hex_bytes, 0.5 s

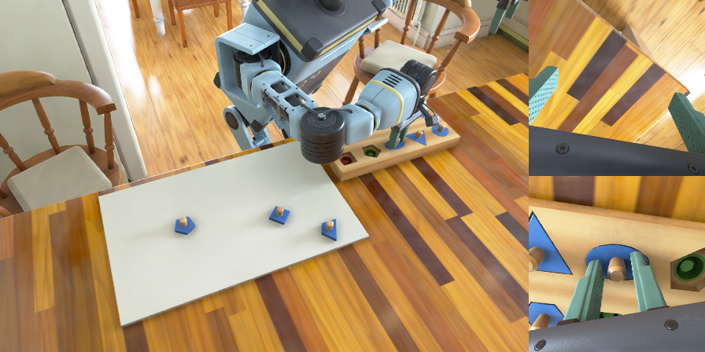R 371 799 856, 0 100 1, -73 0 -68, 28. L 705 609 1169, 0 100 0, 68 0 73, 110. Base. Camera 853, 0 74 67, 100 0 0

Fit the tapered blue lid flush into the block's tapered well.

863A6A610800800800B2F800800800800800800000800800800
